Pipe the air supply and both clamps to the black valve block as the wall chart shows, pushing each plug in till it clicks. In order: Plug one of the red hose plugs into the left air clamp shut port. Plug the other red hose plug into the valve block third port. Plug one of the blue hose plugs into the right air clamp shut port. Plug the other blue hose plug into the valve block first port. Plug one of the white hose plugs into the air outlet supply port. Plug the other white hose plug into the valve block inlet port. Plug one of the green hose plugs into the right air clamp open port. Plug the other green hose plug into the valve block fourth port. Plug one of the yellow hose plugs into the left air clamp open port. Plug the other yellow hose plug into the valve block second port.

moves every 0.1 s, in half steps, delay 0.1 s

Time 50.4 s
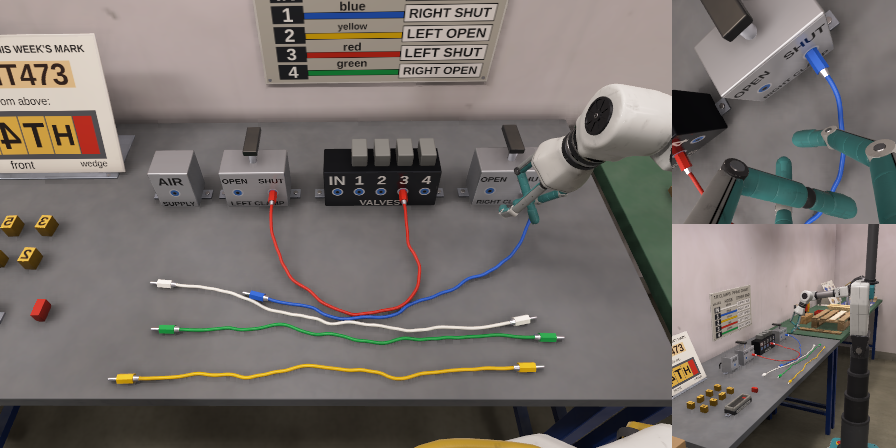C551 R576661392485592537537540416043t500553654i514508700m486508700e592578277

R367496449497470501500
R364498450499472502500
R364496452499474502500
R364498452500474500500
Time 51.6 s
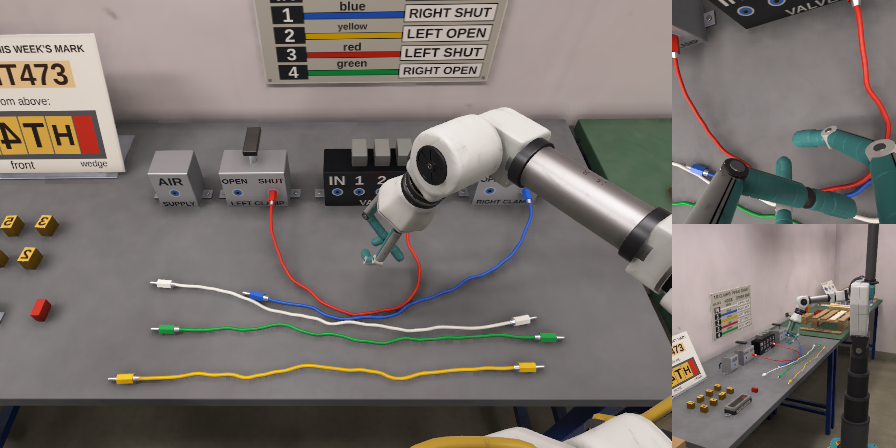C551 R508662369470592525572539443043t500553654i514508700m486508700e588586282

R370528457500468500500
R371536455500466500500
R377542456500464500500e448554544
R394538462500464500500
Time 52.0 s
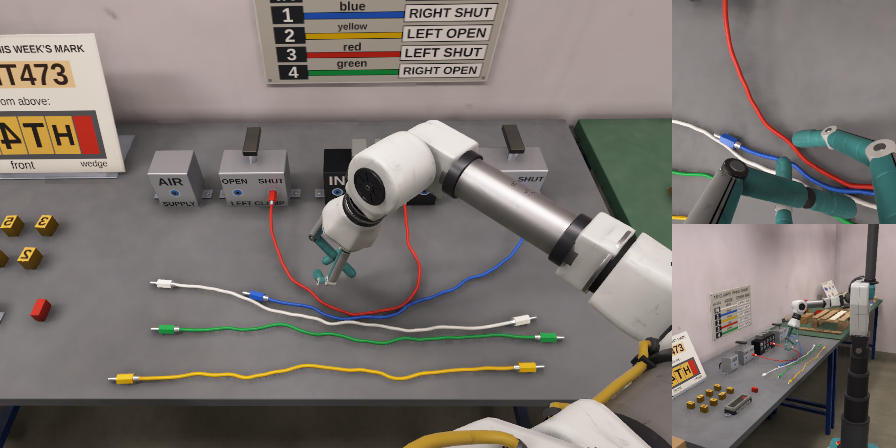C551 R490666363467592519580539454043t500553654i514508700m486508700e580596290

R417532470500466500500
R440520477500474500500
R459510483500482500500
R476504489
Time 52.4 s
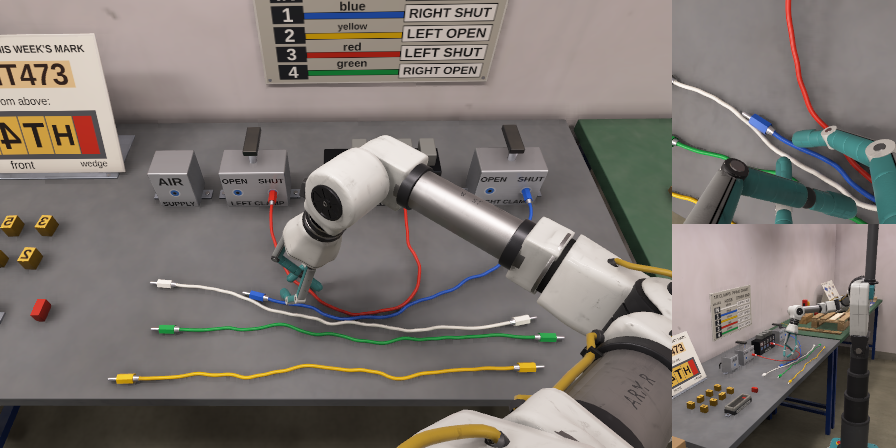C551 R474672357464592512588538471043t500553654i514508700m486508700e573603296

hold
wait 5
R501500498
hold
hold
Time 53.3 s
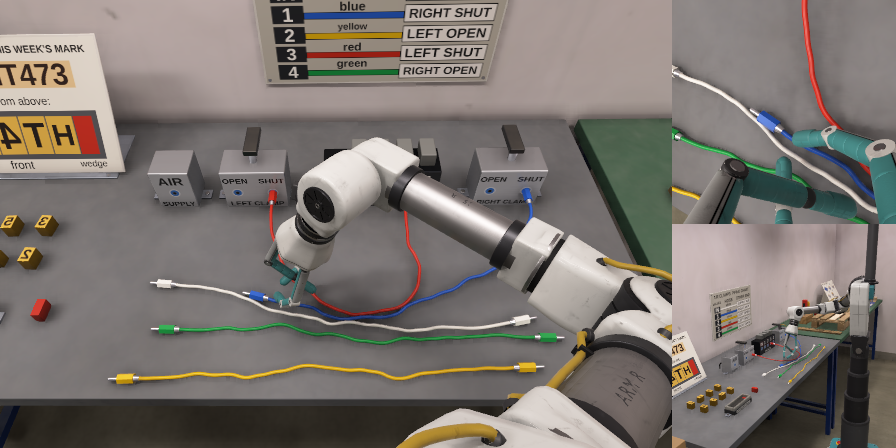C551 R472672356463592511588538473043t500553654i514508700m486508700e571604297

hold
hold
R479514501500498500500
R461532504
R448544507
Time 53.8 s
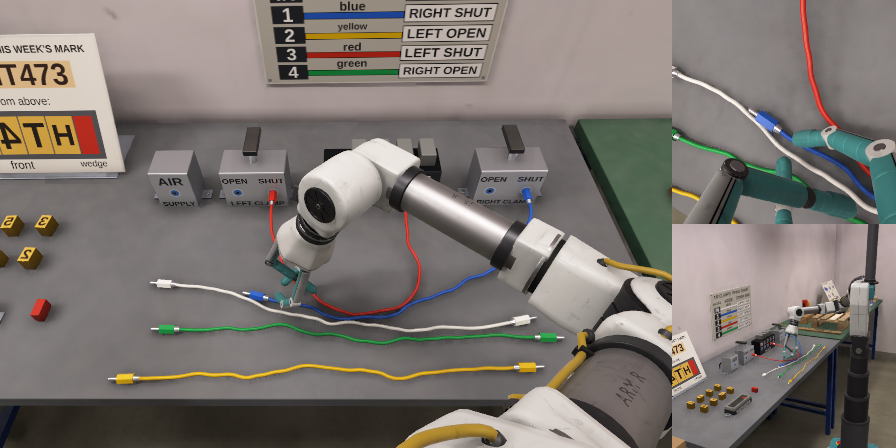C551 R472673356463592511588538473043t500553654i514508700m486508700e571604298

R448544507
R460534506
R474522503
R489510510502504501500
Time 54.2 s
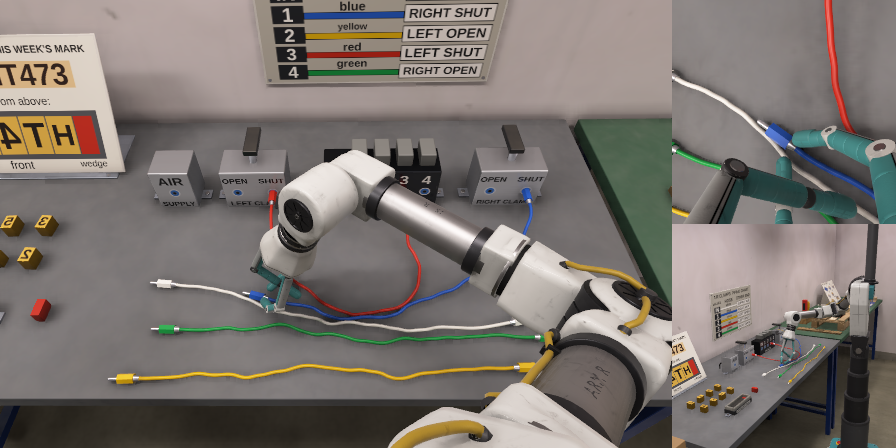C551 R464680357463592510589538474043t500553654i514508700m486508700e565610301

R498502519502508501500
R503500521500510500500
R506498520500512500500
R509502513501514498500
